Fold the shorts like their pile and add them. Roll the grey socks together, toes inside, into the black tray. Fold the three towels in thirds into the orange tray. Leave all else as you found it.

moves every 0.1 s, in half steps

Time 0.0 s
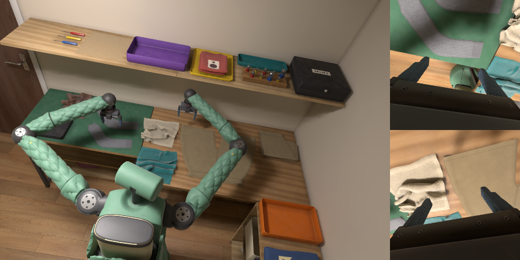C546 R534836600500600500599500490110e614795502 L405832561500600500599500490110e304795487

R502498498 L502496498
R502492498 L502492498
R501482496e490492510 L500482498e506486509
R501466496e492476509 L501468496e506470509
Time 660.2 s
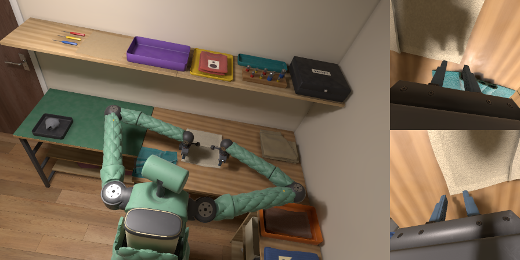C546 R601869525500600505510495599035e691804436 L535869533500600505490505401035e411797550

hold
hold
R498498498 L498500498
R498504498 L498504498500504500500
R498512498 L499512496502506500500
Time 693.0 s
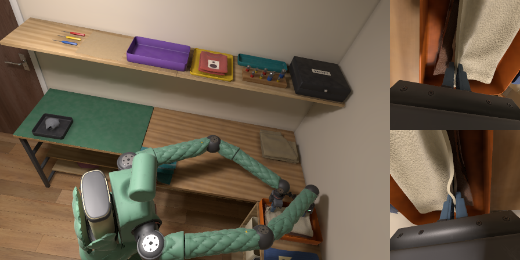C546 R734872436511596475513523596006e627804371 L683871441501597476490476403007e573810519

R496504509498500500500 L497506507498500500500
hold
hold
hold
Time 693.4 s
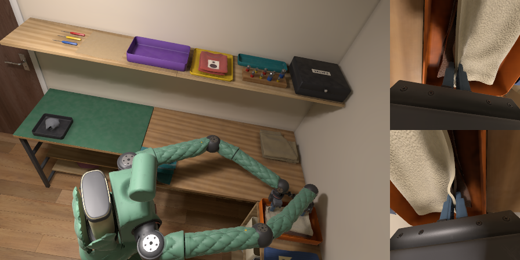C546 R734873437511596475513524596006e627804373 L683872442501597476489476404007e573811520

hold
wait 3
R496496499500500500540 L498496500500500500539
hold
hold
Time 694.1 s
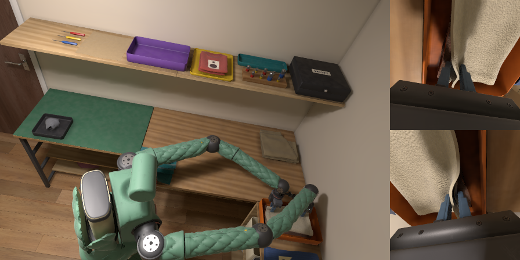C546 R734873437511596475513524596026e627805373 L683872442501597476490476403031e573810520

hold
hold
hold
hold
R498494502
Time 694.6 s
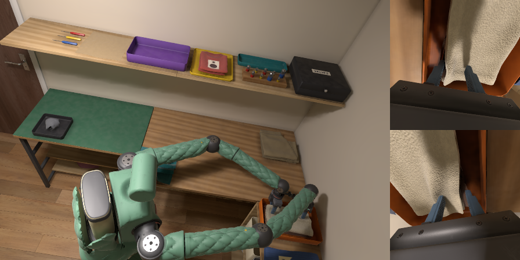C546 R734873437511596475513524596046e627805373 L683872442501597476490476403046e573811520

L497496504
R495496505 L497496507
R495494507 L497494507
R497492507 L499492508
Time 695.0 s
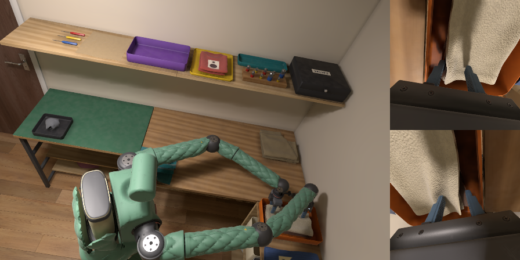C546 R734872438511596475513524596046e627805375 L683872443501597476489476404046e572811521

R497488506 L499490508
R497484506502500498500 L497484506502500500500
R497478506504500499500 L497478506504500499500
R495468503506500499500e496508532 L497470504506500499500
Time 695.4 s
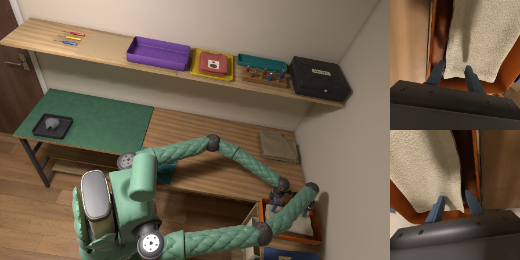C546 R735870439511597476513522597046e627804375 L683870444501597477489478403046e572809521

R495462503506498499500e496502530 L497462504508500500500e507484473
R497458504508498500500 L497458504508500500500e507482473
R496460501508500500500 L495460503508500500500e507488475
R496462499509500498500 L496464501509500498500e509486473
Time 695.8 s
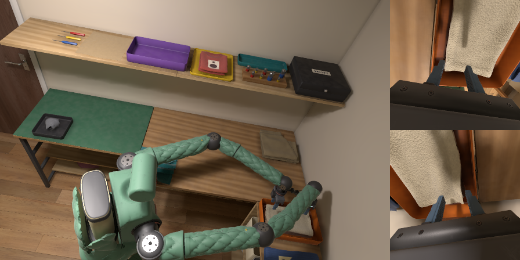C546 R735861440512598483512516598046e626799372 L683861445502599484490484402046e572803519

R496460499511498498500 L496462499509500498500
R494460497510498500500 L493460497511500498500
R495460493510498500500 L491460496510498500500
R496460491511498498500 L491460494510498500500
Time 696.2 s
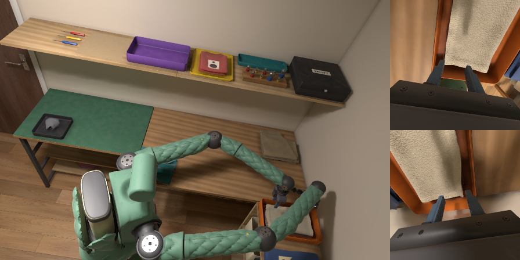C546 R735853439513599491511508599046e626796366 L682854444503600491490492401046e572796517

R496458489511498498500 L491458492511500498500
R494460491508500500500 L492462490511500498500
R494464491508500500500 L492466490508500500500
R495476493506498499500 L491474492506500501500
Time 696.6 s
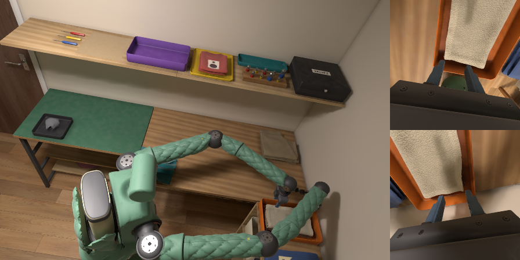C546 R734846437514599497510501599046e626793359 L681846442503600498490499401046e572790513

R497484495 L494482497
R496490501e501510529 L496490499502500498500e506506479
R496494501e502510531 Le508508479
hold
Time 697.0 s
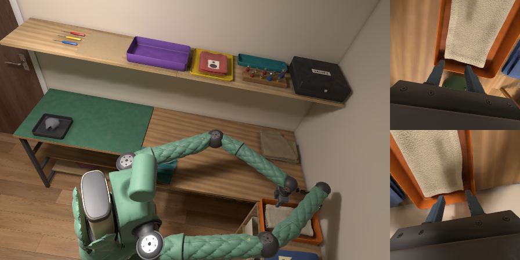C546 R734845436514599498510500600046e626791358 L680845441504600500490500400046e572788512

hold
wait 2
R496496499
R494494497
hold
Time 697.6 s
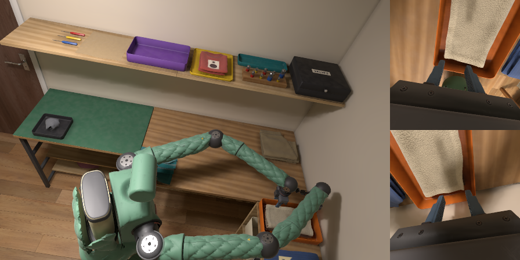C546 R734845436514599498510501600046e626791357 L680845441504600500490500400046e572788512

R496496499
hold
hold
R485496503502502500492 L488498508500502500491
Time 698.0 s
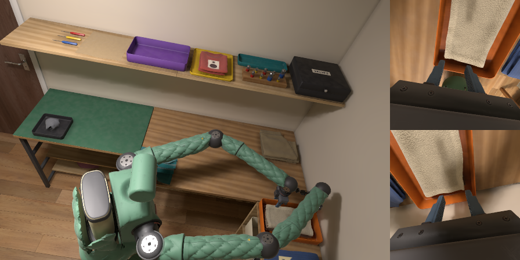C546 R734845436514599498510501600046e626791357 L680845441504600500490500400046e572788512

R471496505502506500500 L479498514500506500500
R450498509500510500500 L462498528500512502500
R430500513500514502500 L446500539498516502500e482510552
R413500518501516504500 L434502551498520500500
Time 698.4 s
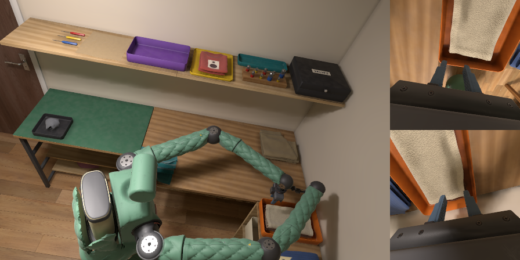C546 R724846438513599498517500599038e625789349 L673846447503600499482500402037e568787522

R403500518501518504500e497496473 L425502555500522502500
R399502520501520504500e496494477 L421504554500524502500
R399502520501520504500e497496483 L423502555500524502500
R399502518501520504500e499500486 L422502557500524502500
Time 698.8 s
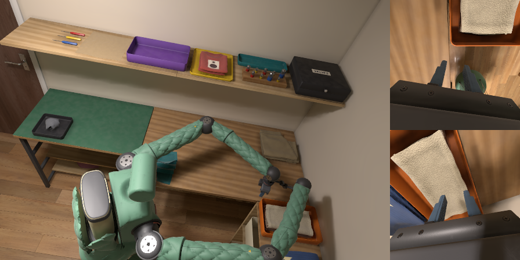C546 R703847442511599497531500595038e623785339 L657847458503600498465499406037e558787540

R399502520501520504500e500500490 L422504557499524504500
R399504520499520506500e499500494 L422504557499522504500
R399504520499520506500e500500500 L424504557500522502500
R398504522501520504500e500502500 L422504557500524502500
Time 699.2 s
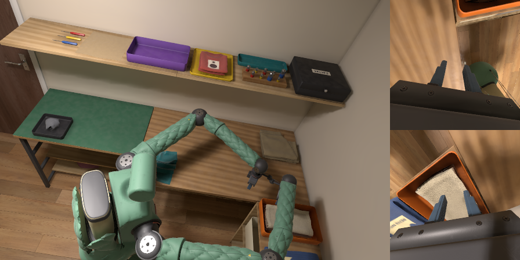C546 R682848446507600496545501590038e622783334 L640848470501600498449499414037e546787557

R399502520501520504500 L422504557500524502500
R397502519501520504500e501500504 L422504557500524502500e447516557
R399502520501520504500e500496508 L422504557499524504500e445516555
R401502520501520504500e502498513 L422502557499524504500e443518552
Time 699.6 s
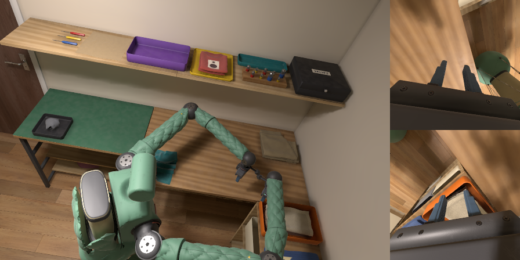C546 R660849450505600496558501582038e620780331 L624849483500600497434498425037e532789571

R401504520501520506500e503500515 L424504557500524502500e439520552
R398504522501520506500e503498517 L422504557500524502500e438520549
R399502520499520504500e503498519 L423504555500522502500e436520547
R397504519499520504500e502498521 L422504557500522502500e435520545
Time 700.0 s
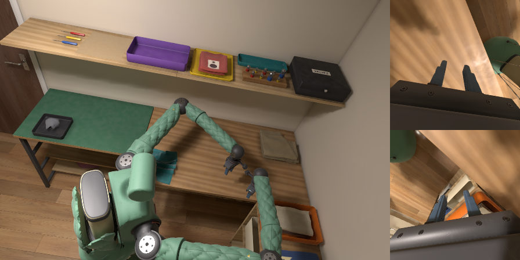C546 R641850454501600496568502573038e620778332 L609851494498600497423497436037e516792583

R401502518501520504500e504496523 L425502555500524502500e431522540
R401502518501520504500e503496525 L423502555500524502500e429520540
R403502518501520504500e503496527 L425502551500522502500e430520536
R409504518501518504500e503498529 L430504548502520502500e437518531
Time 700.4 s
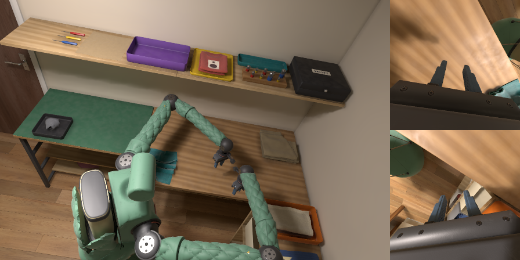C546 R617852459498600496580504560038e619774336 L591852507497600497412496452037e498795592

R426502513501514504500e503500527 L442502540502518502500e447518523
R446500508501510504500 L458500529500514502500e463514515
R467500504500506502500 L477498516500508502500
L489498504
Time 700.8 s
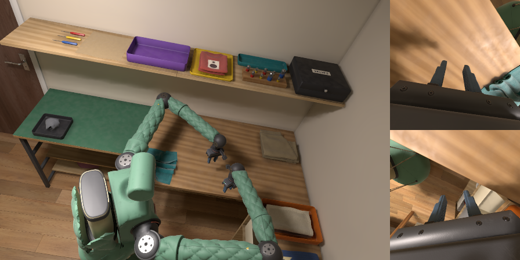C546 R604852461496600497584505554038e619772339 L581853514495600498408495462037e488797597

R496498497
R498496498502500500500
hold
hold
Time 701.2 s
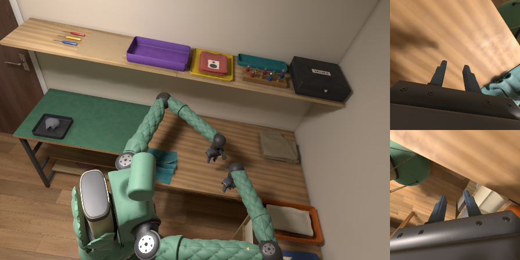C546 R604853461496600497584505553038e619773339 L581853515495600498408495462037e487797597

hold
R501498496
L501496496
R501498496
L501498496
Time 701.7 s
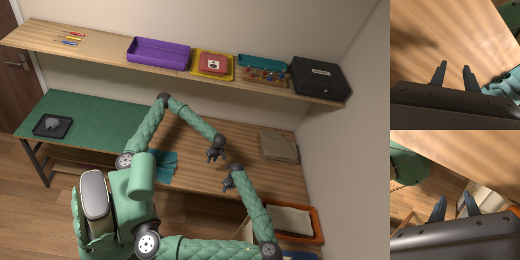C546 R604853461496600497584505554038e619773339 L581853514495600498408495462037e488797597

hold
hold
L498496498 B500499502
B500497508
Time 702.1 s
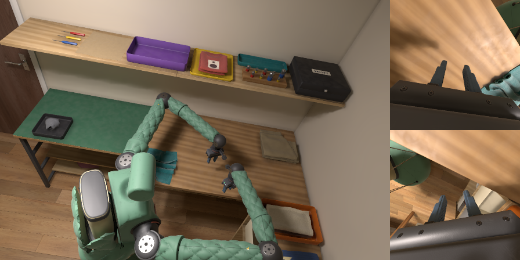C546 R604853461496600497584505554038e619773339 L581853514495600498408495462037e487797597

B501495517
B502492527
B503489535
B504487543
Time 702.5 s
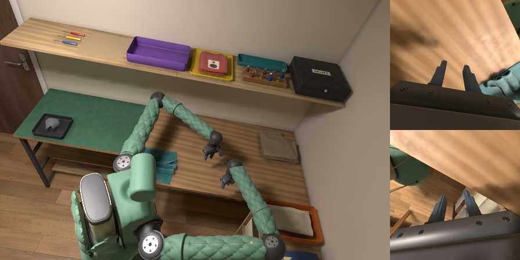C546 R602853470496600497580505560038e626773349 L574853521495600497411495455037e475797596

B505484552
B505482558
B505480564
B506479569
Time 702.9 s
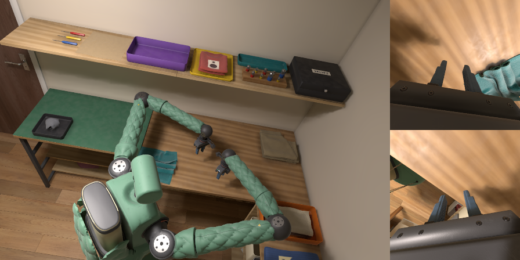C546 R594853488497600496568505573038e639773374 L558853534496600497420495440037e447797590

B507478574
B507477577
B507476579
B507475581
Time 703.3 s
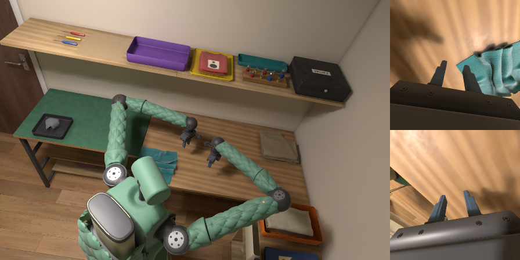C546 R578853510498600496550505587038e648773409 L533853547497600496436495423037e412797576

B507475583
B507476579
B507477577
B507477575
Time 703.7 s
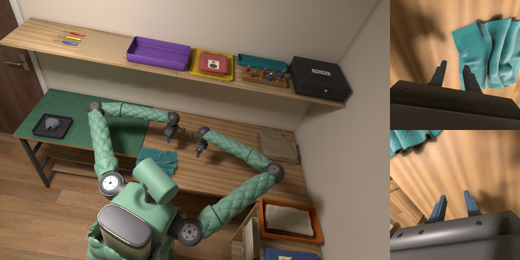C546 R559853527499600495530505595038e649773449 L507853553498600495454495411037e378797552

B506479569
B506480567
B505482559
B504484553
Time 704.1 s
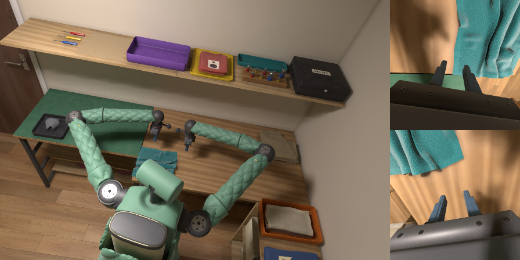C546 R538853539500600495509505599038e642773479 L482853553499600495474495404037e357797527

B503486544
B503488537
B502492527
B502495519
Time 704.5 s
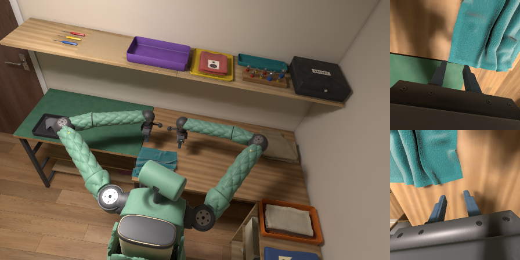C546 R523853544500600495496505600038e636773496 L466853551499600495487495401037e347797511

B501497509
hold
hold
hold
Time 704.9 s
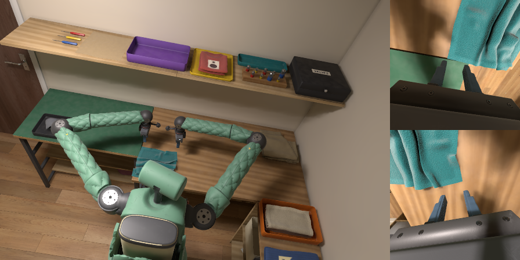C546 R521853545500600495494505600038e635773498 L464853550500600495488495401037e346797509

hold
R500504498 L498504498
R498512500 L498512500
R496526501 L494524501500502500500
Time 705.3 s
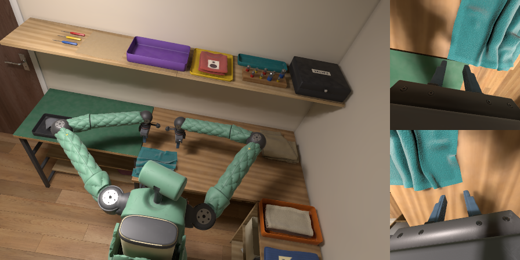C546 R521855545500600495494505600038e635774499 L463855551500600495488495401037e346798509

R495536503 L492536500
R493546503498498500500 L490544500500502500500
R493548505e483528523 L490548500
R493550503e481528523 L490548500500504500500
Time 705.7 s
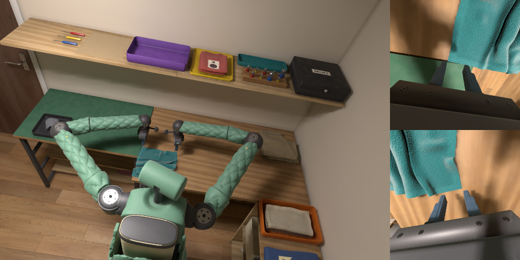C546 R519865546501600494494506600038e633779503 L460866551499600494487494401037e344803508

R496542501e488528518 L494542499
R498540500e491530517 L496540499500502502500
R500540498500498502500e493530515 L498538498500502502500
R502536498 L500536498
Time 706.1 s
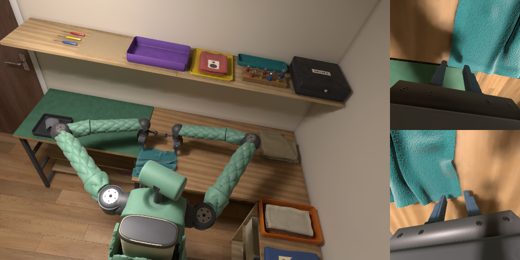C546 R519875546500600494493506600038e631783505 L459875551499600494484494401037e344807508

R502530500500500500500 L502532498
R500528498 L502526498
R500520498 L500518498e507510507
R500512498 L500512498e509504508
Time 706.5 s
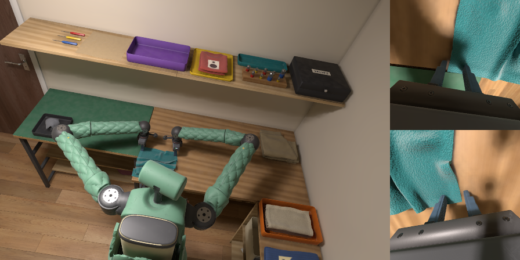C546 R519881547500600493493507600038e631787507 L459881551499600494485494401037e344810509

R502506498 L502506498
hold
hold
R502502490494500499492 L501500492494500501492
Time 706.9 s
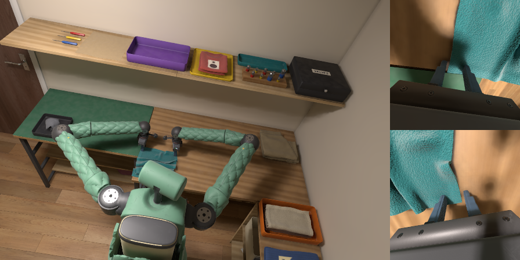C546 R519881547500600493493507599038e631787507 L459881551499600493485493401037e344809509

R503502484486500499500 L501500486487500502500
R501502482484500499492 L499500482483500503500
R502502480484500499500 L500500480483500503492
R502502480488500500492 L499502484
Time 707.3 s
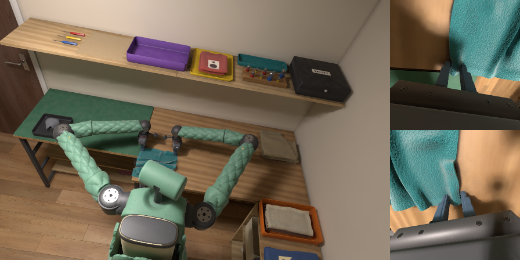C546 R519881544501599483493517598019e630789508 L459881549497599483485483403022e345810510

L500502490494500501492
R501504492498500500492
L501502494498500500494
R501502496498500500496
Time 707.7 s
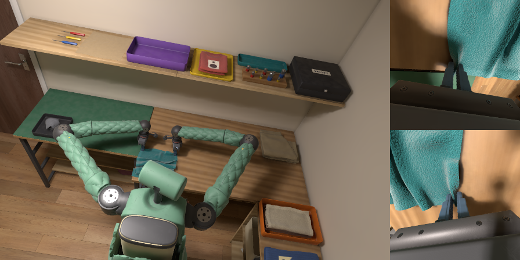C546 R519881543501598482493518598006e630789508 L459881548498598482485482403008e345810510

L501500496500500500497
R500502498498500500497
L502500498500500502497
hold
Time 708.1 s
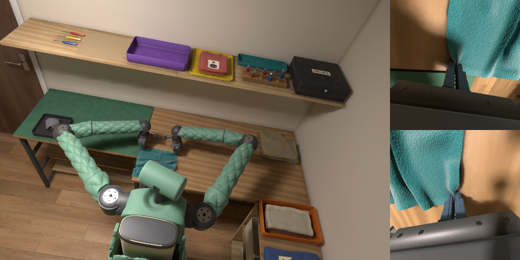C546 R519881543502598481493519598004e630789508 L459881548497598482485482403004e345810510

hold
R501496494502500500500e498498502 L501494494502500498500
R500486490506504501500 L500486490504498499500
R500470480510508502500 L499468482508496500500
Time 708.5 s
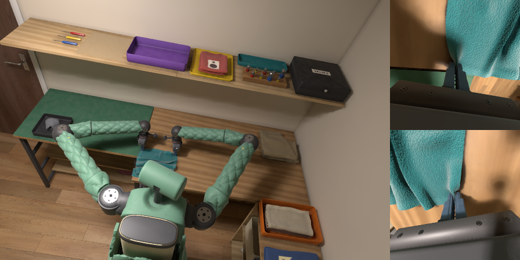C546 R519879542501599484495517599004e630788507 L459880547498599484486483402004e344810509

R501452474512510500500 L499450473513496498500
R504436468516512499500e512458478 L500438469516494499500e483474481
R502430466518514499500e513452474 L498430469518494499500e484470479
R504428468518514499500e513452472 L500428469518494499500e483472481
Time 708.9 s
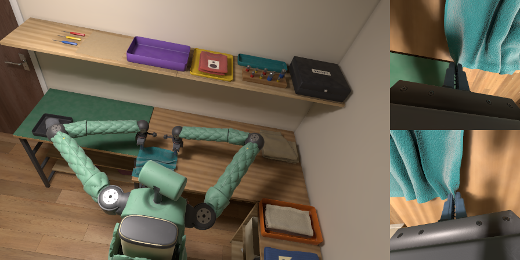C546 R519868536500600494503506600004e634778501 L458868542499600494489494401004e340804504

R505428472518512499500e513456472 L499428473519494497500e485476481
R505426474518508499500e512454470 L500424476519498497500e487474481
R507424473520502500500e512454468 L502422476519500497500e491474482
R507420473521500498500e513454466 L504420476521500498500e494472487
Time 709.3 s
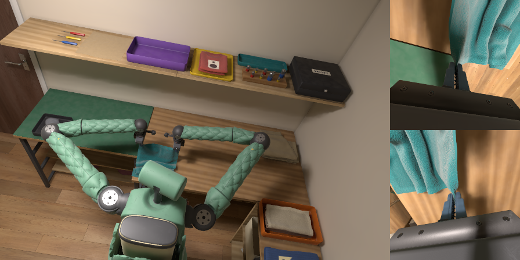C546 R520850530501599510509490599004e638766493 L458850536501599510491510401004e336798499

R509420475519502497500e511456465 L506420477520500500500e496470489
R510418478519502497500e511456463 L506418477520502500500e500470490
R510418478521500498500e511458461 L508416479519502497500e500470490
R510414478521500498500e512458459 L510414479521500498500e502466490
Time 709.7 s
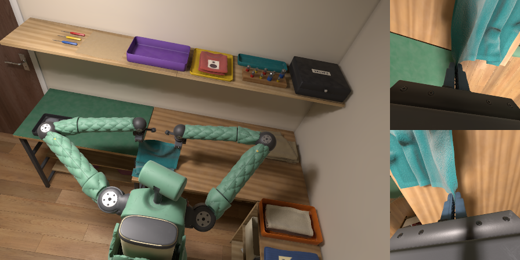C546 R522835526502597523509477597004e640755484 L459835532502597523491523403004e335790495

R512416478521500498500e512462459 L510416481521500498500e505468493
R514414480521500498500e512464457 L512414482521500498500e505466495
R512418480520502500500e512468459 L512416482520502500500e507466495
R514418482518502499500e512470457 L512418482520502500500e509466496
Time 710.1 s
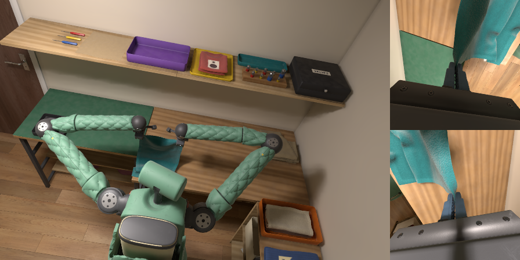C546 R524815521504592539510461591004e643746473 L461814527504592539490540409004e336782493

R515416483519500497500e512472457 L511418484519500497500e509466494
R515420483519500497500e512476459 L513420484519500497500
R515420483519500497500e514478458 L513418484519500497500
R517420483519500497500e516482460 L515420483518500499500
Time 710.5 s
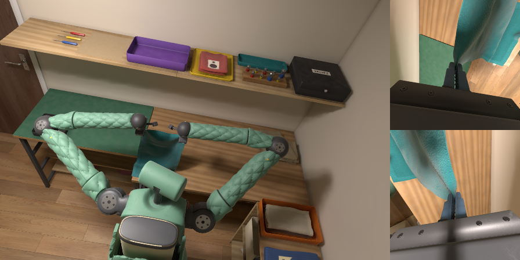C546 R527797518505586551508449585004e646740463 L464797524506586551491552415004e338774491

R519418483518500499500e516484458 L517418483518500499500
R519420483518500499500e516486458 L519418485519500497500
R521420484519500497500e514488458 L519418485519500497500
R521420486519500497500e513490462 L519422483518500499500
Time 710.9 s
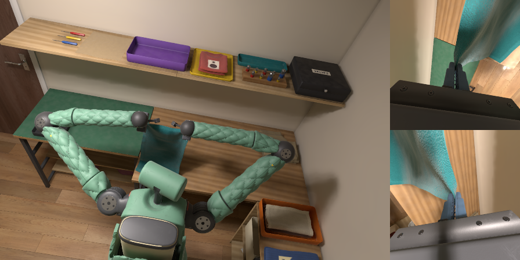C546 R531782515506579561508439579004e650736452 L467782522506579561492561421004e341764489

R521418486519500497500e515492462 L521420486518500499500
R523422486519500497500e515494464 L523420486519500497500
R525422486518500499500e517500464 L523420486519500497500
R523428488516500499500e514500470 L523430488516500499500
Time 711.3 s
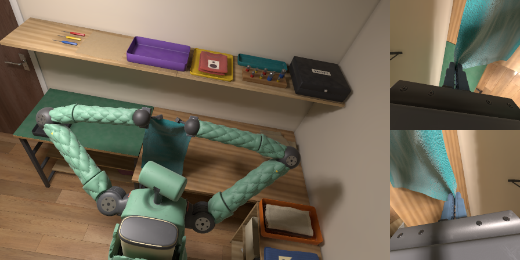C546 R536763512507569572507428569004e653734443 L472763519507569572493572431004e346755488

R518440491514500499500e510500478 L520440490514500499500
R513456494513502498500e507500485 L514456492511500498500
R507474495e505502495 L507472495508500500500
R503486496504500501500e502504500
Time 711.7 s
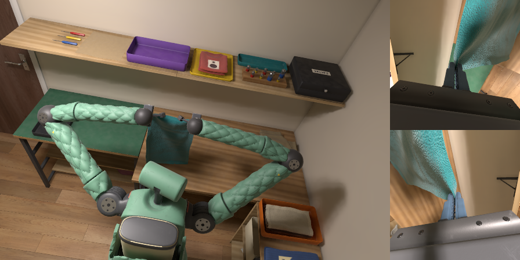C546 R539756511508564576507424564004e655733438 L475755518508564576493577436004e350750488

hold
hold
hold
L501496496
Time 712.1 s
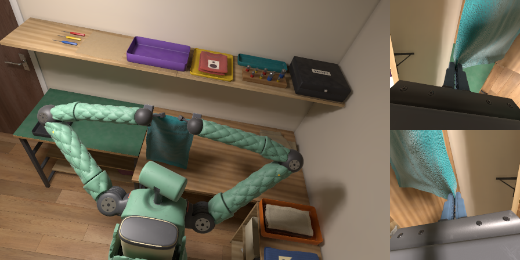C546 R539755511508564576507423564004e655734438 L475755518508564576493577436004e350750488

hold
R498498498 L498496498
R496498497
hold
